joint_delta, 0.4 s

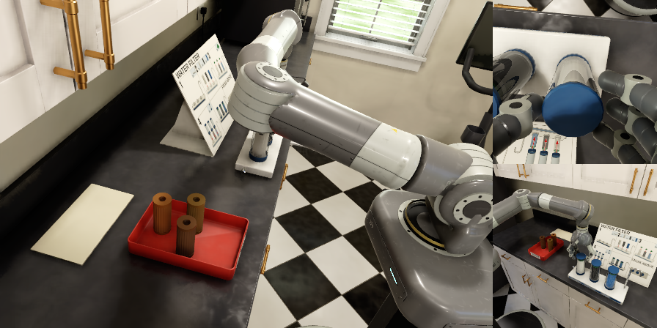R joints 10 79 -91 98 43 109 141, 343 -489 1081, 0 0 -100, 23 97 0, 63, tips 0 -44 176, 30 31 176, 0 43 178, -30 31 176. Torso joints 890. Camera 518 469 1640, -12 -79 -60, -99 4 14

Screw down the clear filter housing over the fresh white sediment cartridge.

R500491508500497489469503t500497500i500511501m500500500r500512501
